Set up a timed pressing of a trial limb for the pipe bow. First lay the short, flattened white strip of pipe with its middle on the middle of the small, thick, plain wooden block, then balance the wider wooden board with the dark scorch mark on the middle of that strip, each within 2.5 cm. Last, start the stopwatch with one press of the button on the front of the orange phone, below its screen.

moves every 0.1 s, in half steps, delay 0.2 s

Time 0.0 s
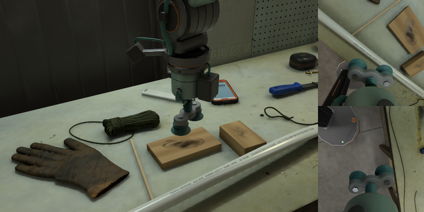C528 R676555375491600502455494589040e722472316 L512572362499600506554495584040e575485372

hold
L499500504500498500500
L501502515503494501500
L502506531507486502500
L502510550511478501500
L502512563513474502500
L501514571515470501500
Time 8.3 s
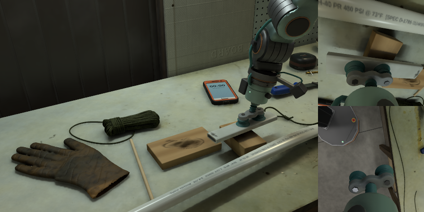C528 R676556375491600502455494589040e722472316 L551601408479598497413480454000e600489376

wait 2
L498502501
L497506499
L497510499
L496512499
L496512499499498504500
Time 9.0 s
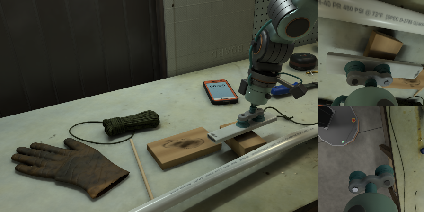C528 R676555375491600502455494589040e722472316 L551602408479598497413480454000e599490376

L497510499
L500510500499500503500
L500500500499500503500
hold
hold
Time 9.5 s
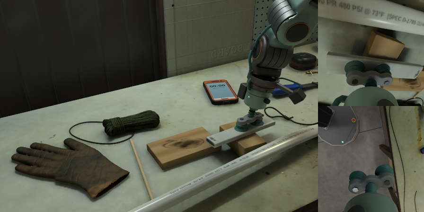C528 R676555375491600502455494589040e722472316 L550604408477597497414479453000e600492378

hold
hold
hold
L500500500498500501530
L500500500499500498500
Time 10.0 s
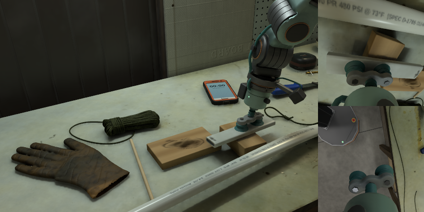C528 R676556375491600502455494589040e722472316 L550604408478597497414479453000e600492377

hold
hold
hold
hold
L504490501
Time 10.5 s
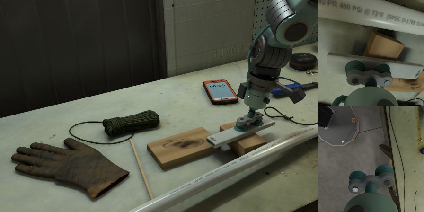C528 R676555375491600502455494589040e722472316 L550604408479598497414480453040e599491377

L509480501
L506466500506502500500
L497456497514502497500
L480448492522502497500
L460448488529504499500
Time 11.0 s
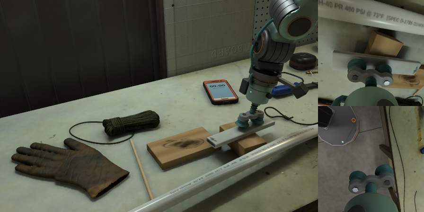C528 R676556375491600502455494589040e722472316 L551600408479598498414480454040e600488375

L439462482534506499500
L425478478532508502500
L412498477527508504500
L407516474519506506500
L411526473506504506500
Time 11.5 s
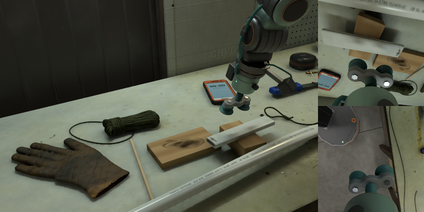C528 R676555375491600502455494589040e722472316 L539589404480595525411493454040e590477366

L423528477498504507500
L444522483496502506500
L467512490497500505500
L485504494
hold
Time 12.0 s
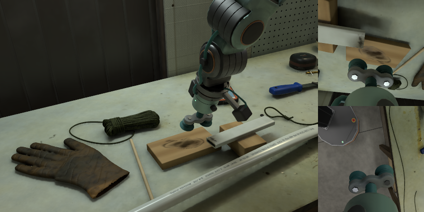C528 R676556375491600502455494589040e722472316 L518595398477592532410492458040e571482368

hold
hold
L496506508495500497500
L490514514491500492500
L484532520485498488500
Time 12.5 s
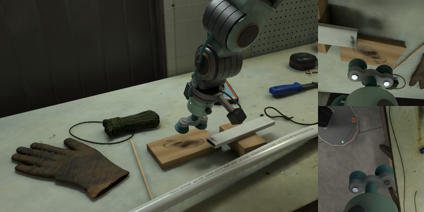C528 R676556375491600502455494589040e722472316 L516596398476592531410491458040e570483369

L482546523480498485500
L489550516480498485500
L496546508485498488500
L498536507492498494500
L495526510497500499460
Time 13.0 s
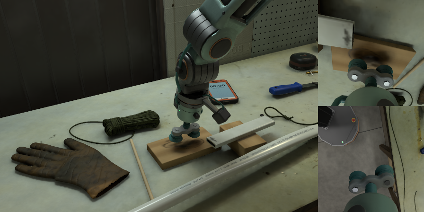C528 R676556375491600502455494589040e722472316 L512606403487598516410495457040e563491373

L494520508
L494516506
L497510503
hold
hold
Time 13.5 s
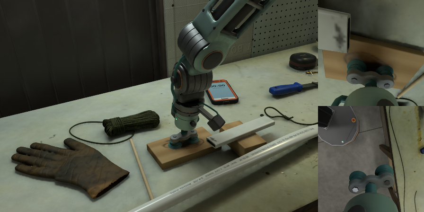C528 R676555375491600502455494589040e722472316 L511612405488598514410495457000e559498376

L494500508
L489492518
L485474526
L488454527
L496430518
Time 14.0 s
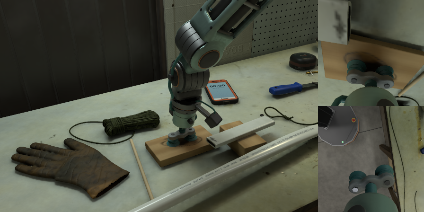C528 R676556375491600502455494589040e722472316 L510611407489599513410495457000e559499376

L510418505
L539428496507498502500e552444479
L570448494510498505500e572446482
L588466492510498505500e579452484
L594478492508496504500e577462485
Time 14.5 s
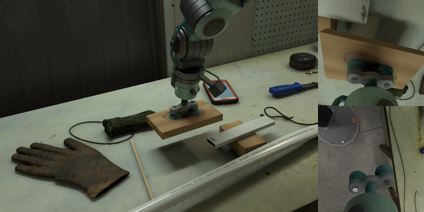C528 R676555375491600502455494589040e722472316 L514593410488598516410496457000e565488371

L594492492500496500500
L589506489493496498500
L573518491492498496500
L555524494495498497500
L535524497
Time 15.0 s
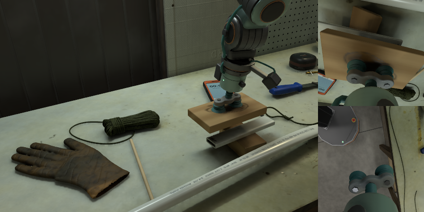C528 R676555375491600502455494589040e722472316 L539591407487598516411495454000e584479368

L521520499500500500500
L510510499
hold
hold
hold
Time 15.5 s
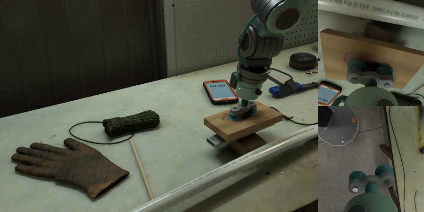C528 R676556375491600502455494589040e722472316 L546595407488598513412496454000e589481370

L498500501
L500504500
L500508500
L500510500
L500510500
L500512500
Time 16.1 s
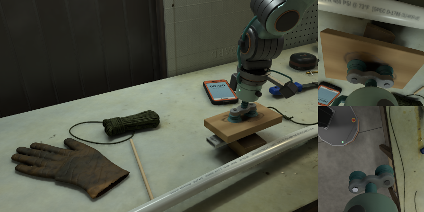C528 R676556375491600502455494589040e722472316 L546597407488598513412496454000e589482371

L500512500
L500510500
L500510500
L500498500
hold
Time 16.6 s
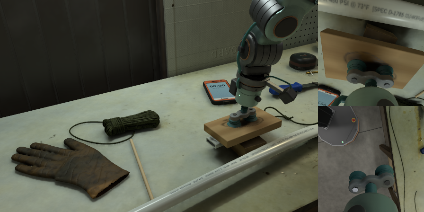C528 R676555375491600502455494589040e722472316 L546600407488598513412495454000e588484372

L498500501
hold
hold
hold
L500500500500500500530
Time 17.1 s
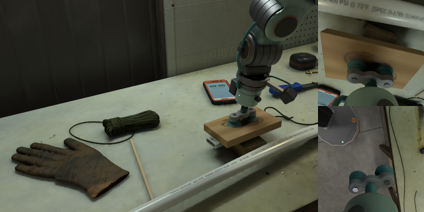C528 R676556375491600502455494589040e722472316 L546600407488598513412496454000e588484372

hold
hold
L498500501503500501500
hold
hold
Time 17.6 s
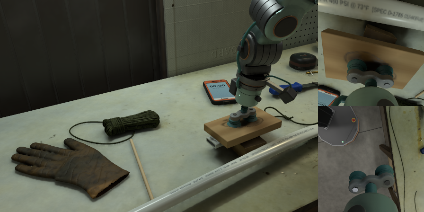C528 R676555375491600502455494589040e722472316 L546599406488599513412496454040e588484372

L503490497
L507478496
L507460502506500500500
L503444516513498502500
L502446537517494501500
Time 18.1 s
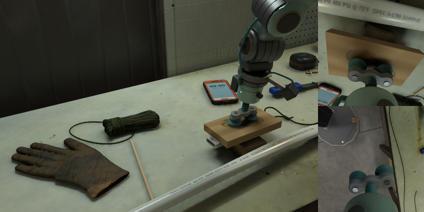C528 R676556375491600502455494589040e722472316 L547596406488598514412496454040e589482371

L501458561520488497500
L501472586523482494500
L499484599525478492500
L501496605523478492500
L502504607521478493500
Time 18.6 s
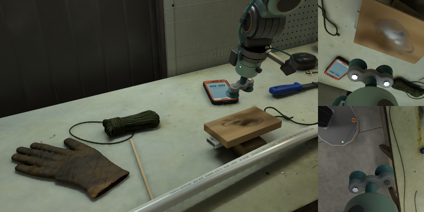C528 R676555375491600502455494589040e722472316 L547585422488595530417507444040e589477366

L502512609520478491500
L502516609520476489500
L501520603517476488500
L501520592515478489500
L501516567510484492500
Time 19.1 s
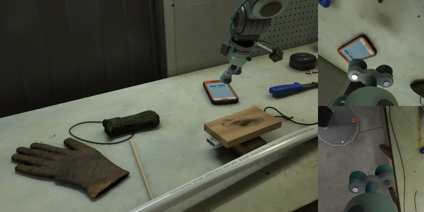C528 R676556375491600502455494589040e722472316 L547587451487589544432525431040e583487374

L501510540507490496500
L499504517
hold
hold
hold
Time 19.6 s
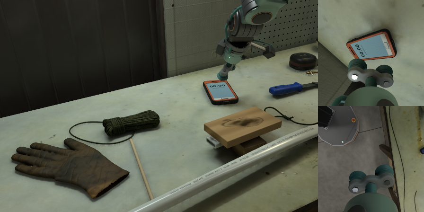C528 R676556375491600502455494589040e722472316 L547590464487587548441533426040e579497381

L501512504
L503528508
L504550513
L506564519e504554526
L506560519e504554524
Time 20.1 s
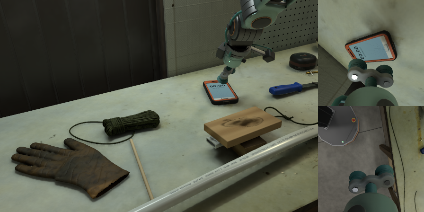C528 R676555375491600502455494589040e722472316 L548594465487586549441533426040e579499382

L504546520e502546518
L504530520
L506520519
L503518516
L500518513
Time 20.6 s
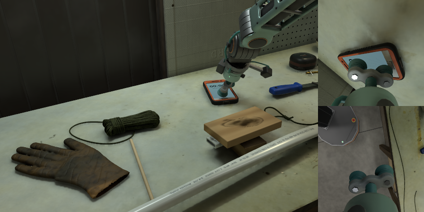C528 R676556375491600502455494589040e722472316 L549607471487586549441533426040e579512387

L499518511
L498516507
L497510505
hold
L500504500
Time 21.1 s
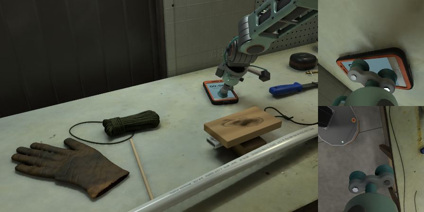C528 R676555375491600502455494589040e722472316 L549611474487586548441532426040e578518389

hold
L500502500
L500492494
L502482487
L499468477
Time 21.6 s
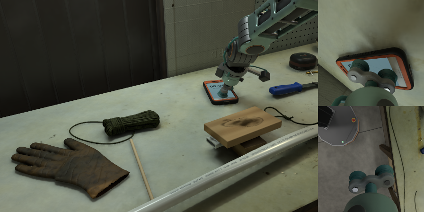C528 R676556375491600502455494589040e722472316 L549610474487587548441532426040e578518389

L496452470
L497434465497500499500
L499420465495500497500
L501414464493500498500
L499418466491500499500
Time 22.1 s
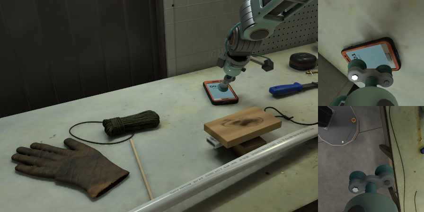C528 R676556375491600502455494589040e722472316 L549598466487587548441532426040e579506385

L501438477
L499460485496500499500
L500482494
L500494500
L500500500
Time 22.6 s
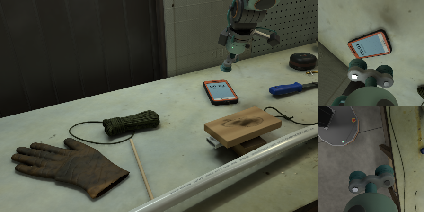C528 R676555375491600502455494589040e722472316 L549582460489589544442529424040e579491377

hold
hold
hold
hold
hold
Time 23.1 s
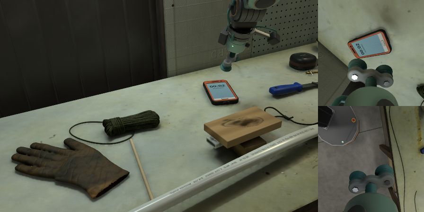C528 R676555375491600502455494589040e722472316 L549582460489589543442529424040e579490376

hold
hold
hold
hold
hold
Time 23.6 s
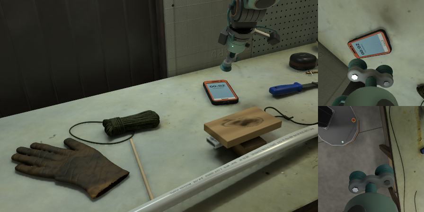C528 R676556375491600502455494589040e722472316 L549582460489589543442529424040e579490376

hold
hold
hold
hold
hold
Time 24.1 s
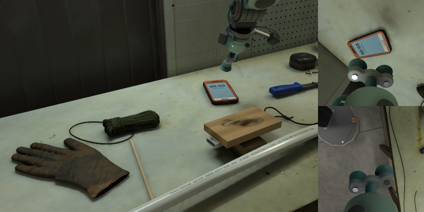C528 R676556375491600502455494589040e722472316 L549582460489589543442529424040e579490376

hold
hold
hold
hold
hold
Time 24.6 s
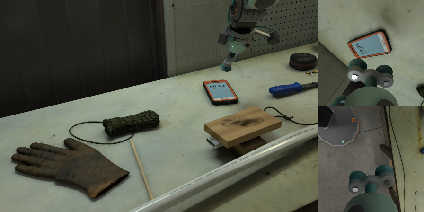C528 R676556375491600502455494589040e722472316 L549582460489589543442529424040e579490376

done
